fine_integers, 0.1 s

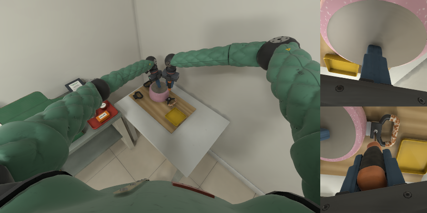R 854 -6 954, 0 0 -100, -35 -94 0, 29. L 926 78 865, -28 -32 -90, 76 -65 -1, 0. Base. Head 5 53. Camera 140 6 1662, 58 5 -81, 8 -100 0
85387,-607,95432,-30863,5650,66,2901,92587,7807,86502,26364,12170,-5934,0,0,0,0,817,9337

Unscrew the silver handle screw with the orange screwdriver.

85531,-789,95368,-29087,11973,34,0,92516,7765,85697,26361,12187,-5856,0,3,4,-1,805,9324
